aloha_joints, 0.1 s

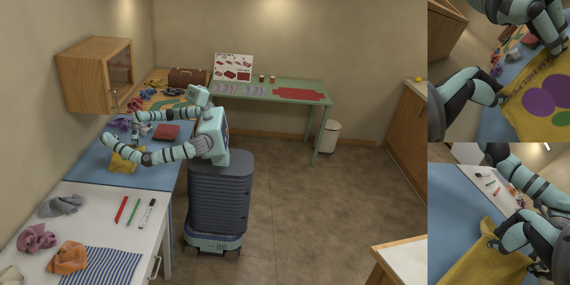R joints 85 25 -45 79 110 -83 -2, 552 89 108, 1 12 -99, 4 99 12, 3, tips 13 22 104, 17 37 103, 4 37 105. L joints 81 33 -26 51 127 -94 -33, 676 91 111, 4 -33 -94, -13 94 -33, 1, tips 12 -29 105, 18 -42 105, 3 -43 106. Torso joints 149. Base. Camera -90 1699 1227, 7 -84 -54, -99 -11 5
[1.405, 0.579, -0.450, 0.884, 2.208, -1.636, -0.579, 0.01, 0.012, -0.029, 0.105, 0.018, -0.042, 0.105, 0.003, -0.043, 0.106, 1.487, 0.436, -0.785, 1.375, 1.914, -1.450, -0.038, 0.03, 0.013, 0.022, 0.104, 0.017, 0.037, 0.103, 0.004, 0.037, 0.105, 0.149, 0.000, 0.000, 0.000]

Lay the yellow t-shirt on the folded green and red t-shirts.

[1.382, 0.607, -0.406, 0.954, 2.256, -1.627, -0.551, 0.00, 0.018, -0.069, 0.082, 0.014, -0.016, 0.089, 0.005, -0.028, 0.097, 1.513, 0.458, -0.767, 1.411, 1.948, -1.459, 0.004, 0.00, 0.018, 0.059, 0.086, 0.014, 0.015, 0.089, 0.005, 0.025, 0.097, 0.149, 0.000, 0.000, 0.000]
